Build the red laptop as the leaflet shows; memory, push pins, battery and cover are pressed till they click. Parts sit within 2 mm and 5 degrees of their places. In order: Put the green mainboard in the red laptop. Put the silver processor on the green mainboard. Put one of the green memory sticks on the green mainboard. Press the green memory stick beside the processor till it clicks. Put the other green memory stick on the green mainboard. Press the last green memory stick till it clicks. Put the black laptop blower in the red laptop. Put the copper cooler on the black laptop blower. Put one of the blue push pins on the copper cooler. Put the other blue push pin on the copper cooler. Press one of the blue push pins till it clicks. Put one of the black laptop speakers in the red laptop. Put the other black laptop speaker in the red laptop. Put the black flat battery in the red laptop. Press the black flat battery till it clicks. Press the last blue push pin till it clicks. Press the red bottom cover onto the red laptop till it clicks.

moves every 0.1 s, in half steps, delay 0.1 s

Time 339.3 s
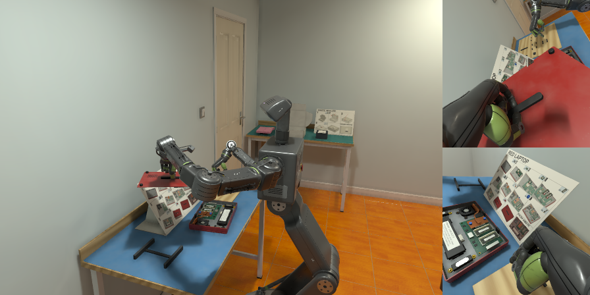C517 R499685695512593464405500470000t521544580i517547624m506544574r490540566l478539560e572681696 L448636577500600500516500401002t518464606i519439608m506455562r490457556l478458551e490608495

L543472554500468500500
L543480554500468500500
L545486554500468500500
L543492554500468500500
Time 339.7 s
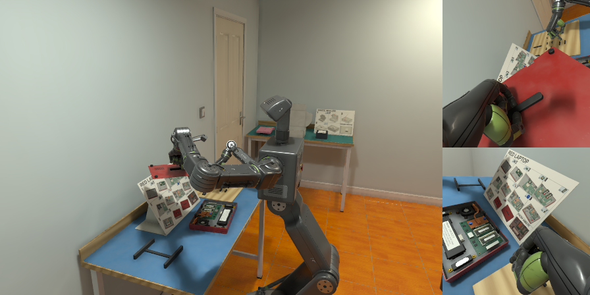C517 R499685695512593464405500470000t521544580i517547624m506544574r490540566l478539560e572681696 L458630591500600500541500409002t518464606i519439608m506455562r490457556l478458551e488600500

L543502554502468500500
L543508554502468502500
L543518554500468502500
L543524554500468500500e479466562
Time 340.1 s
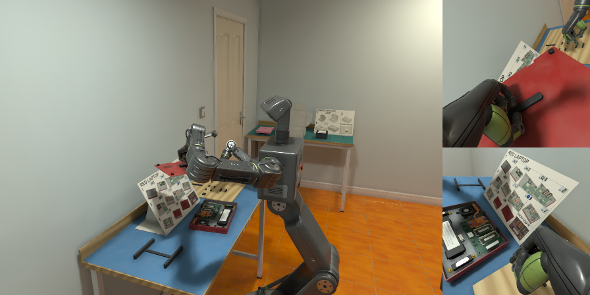C517 R499685695512593464405500470000t521544580i517547624m506544574r490540566l478539560e572681696 L465631601500600500558500419002t518464606i519439608m506455562r490457556l478458551e485596506

L543534554500468500500e478468570
L542542552502468500500e477478578
L542554550502468500500e477486586
L540560549500470500500
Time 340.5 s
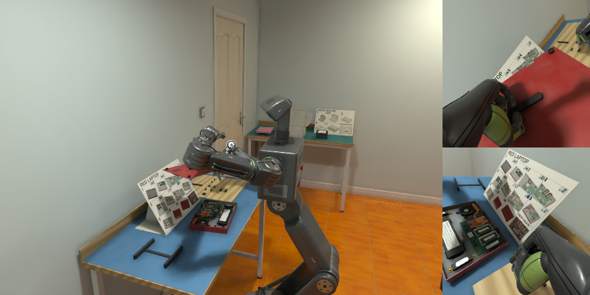C517 R499685695512593464405500470000t521544580i517547624m506544574r490540566l478539560e572681696 L475640614500600500577500437002t518464606i519439608m506455562r490457556l478458551e479589526

L537566547500472500500
L535570541502474500500
L532574536502476500500
L529574532502480502500
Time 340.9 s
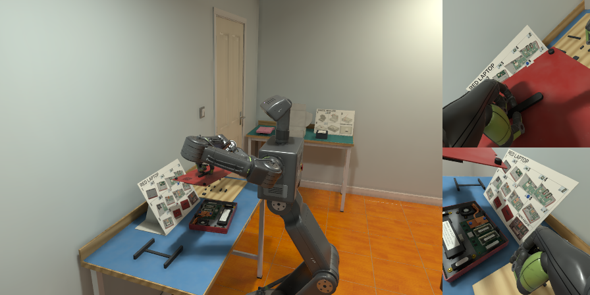C517 R499685696512593464405500470000t521544580i517547624m506544574r490540566l478539560e572681696 L483655624500600500588500453002t518464606i519439608m506455562r490457556l478458551e475592546

L525578529500482502500e492536578
L522580525500482500500e497542575
L520582523502484500500e498550567
L517582520502488500500e501556561
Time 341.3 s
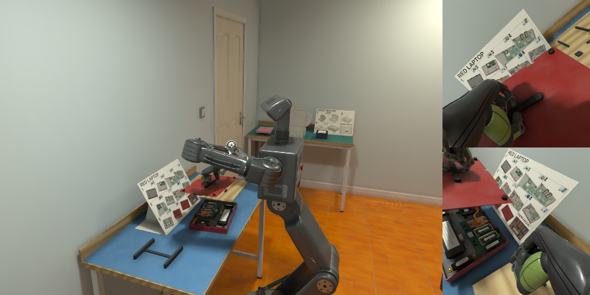C517 R499685696512593464405500470000t521544580i517547624m506544574r490540566l478539560e572681696 L488673631500600500594500466002t518464606i519439608m506455562r490457556l478458551e474601562

L517582516500490500500
L514584512500490500500
L512582512502490500500
L510580511502492500500
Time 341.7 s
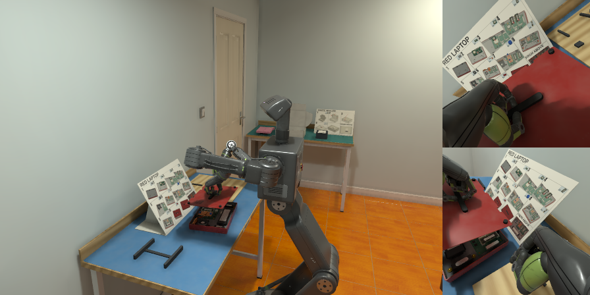C517 R499685696512593464405500470000t521544580i517547624m506544574r490540566l478539560e572681696 L490691635500600500596500474002t518464606i519439608m506455562r490457556l478458551e475615572

L509566507500494502500
L507548503500496502500e505556509
L504524501e502542498
Le502518500
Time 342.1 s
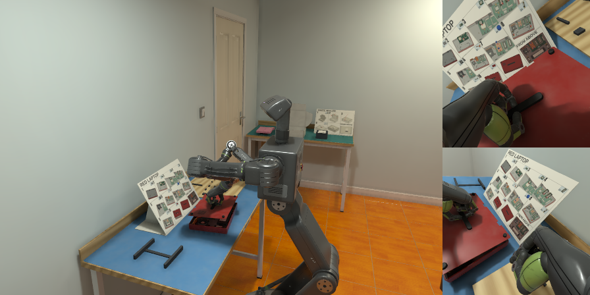C517 R499685696512593464405500470000t521544580i517547624m506544574r490540566l478539560e572681696 L492705637500600500597500478002t518464606i519439608m506455562r490457556l478458551e476626575

hold
R502498498
hold
hold
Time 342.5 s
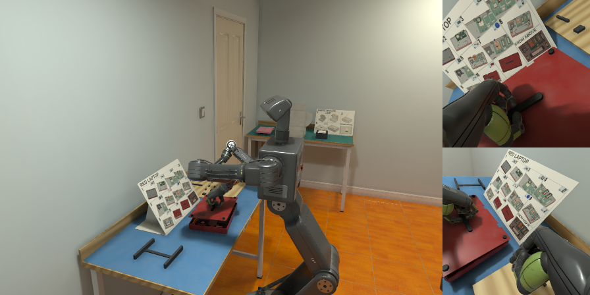C517 R499685695512593464405500470000t521544580i517547624m506544574r490540566l478539560e572681696 L492705637500600500597500478002t518464606i519439608m506455562r490457556l478458551e476626575

hold
L499496496t501492496i501509494
hold
hold
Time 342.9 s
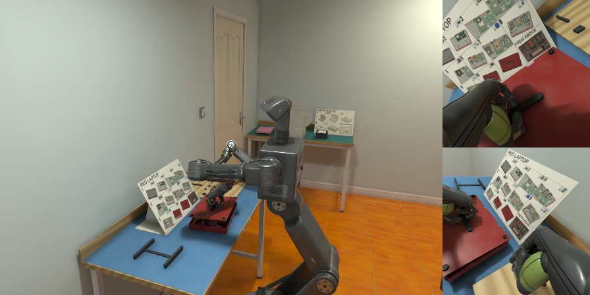C517 R499685696512593464405500470000t521544580i517547624m506544574r490540566l478539560e572681696 L492705636500600500597500477002t518464606i518439608m506455562r490457556l478458551e476626574

hold
L502506498502500500500
L501514496504500501500
L501518494505498503500
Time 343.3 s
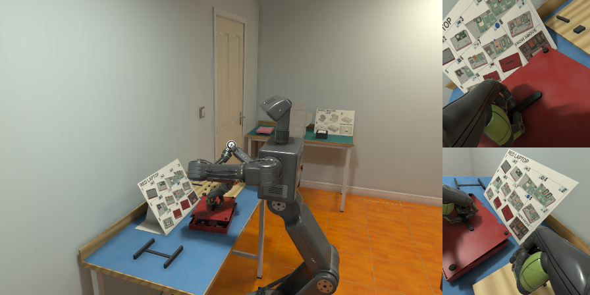C517 R499685696512593464405500470000t521544580i517547624m506544574r490540566l478539560e572681696 L492706637500600501597500477002t519464606i518439607m506455562r490457556l478458551e476628574

L503518493505498503500e501526494
L503518495505500503500e503534491
L502514498e502532490
L502506498502500502500
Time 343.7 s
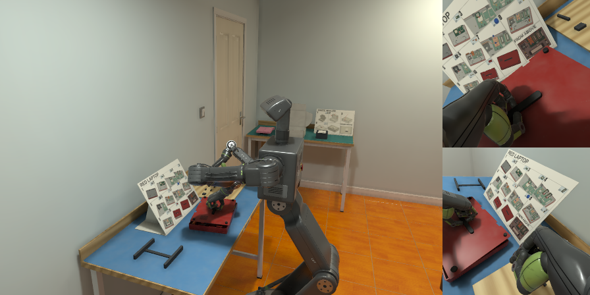C517 R499685696512593464405500470000t521544580i517547624m506544574r490540566l478539560e572681696 L492710636498600503598503478002t519464606i518439607m506455562r490457556l478458551e476632573

hold
hold
L502498498500502500500
L500498498500504498500
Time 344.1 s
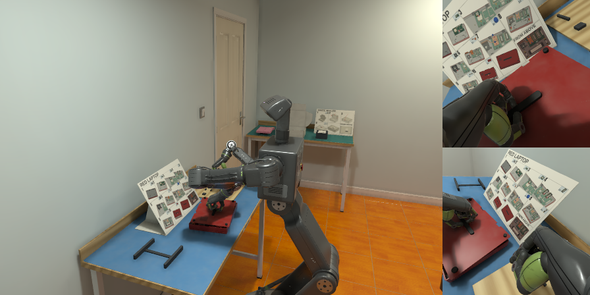C517 R499685696512593464405500470000t521544580i517547624m506544574r490540566l478539560e572681696 L492711636497600504597504478002t519464606i518439607m506455562r490457556l478458551e477634572

L499496496499504496500
L499496496501504496500
L500496498502506498500
L500498498500506498500
